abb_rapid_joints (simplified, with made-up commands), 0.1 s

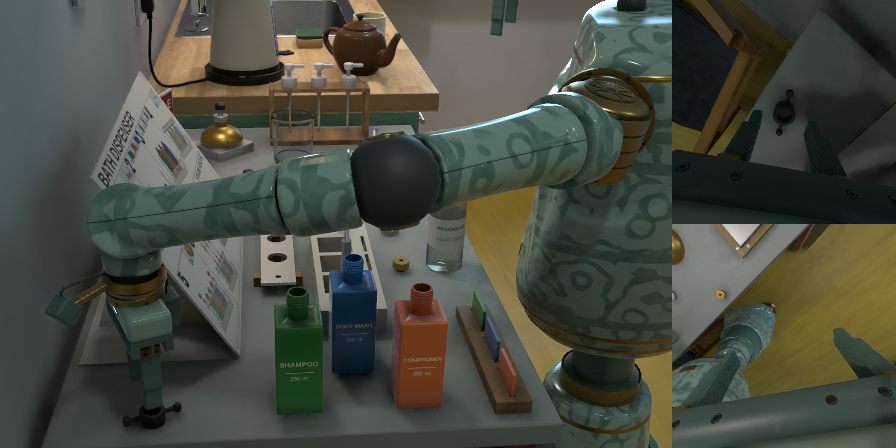R joints 20 128 2 123 164 -104 59, 289 -378 313, 1 0 -100, 0 -100 0, 110. L joints 105 64 -121 64 -101 87 -160, 478 561 59, 0 0 -100, 77 -64 0, 50. Torso joints 408. Base. Camera -31 1218 651, 34 -83 -43, -92 -39 1
T_ROB_R: MoveAbsJ [20.3,127.7,2.0,122.9,163.8,-104.2,59.3], v10, fine, tool0;
T_ROB_R: g_MoveTo 110.0;
T_ROB_L: MoveAbsJ [105.0,64.4,-121.1,63.6,-101.4,87.3,-159.6], v10, fine, tool0;
T_ROB_L: g_MoveTo 49.9;
Set_torso [408.4];
Set_base [0.0,0.0,0.0];

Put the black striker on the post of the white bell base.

T_ROB_R: MoveAbsJ [20.3,127.7,2.0,122.9,163.8,-104.1,59.3], v10, fine, tool0;
T_ROB_L: MoveAbsJ [105.5,63.8,-123.6,63.7,-99.3,85.2,-158.7], v100, fine, tool0;
